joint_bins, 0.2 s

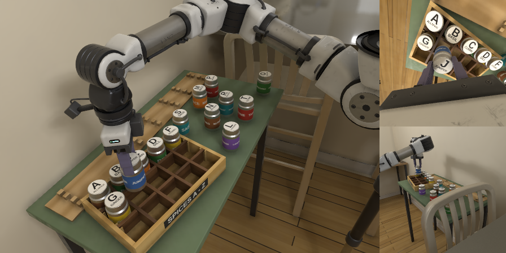R joints 16 108 -89 99 -72 89 47, 655 290 157, 0 0 -100, 59 -81 0, 43. Torso joints 586. Base. Camera 297 578 585, 44 -65 -62, -86 -51 -7

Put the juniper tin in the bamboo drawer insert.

128 123 122 131 122 122 130 79 128 128 128 128
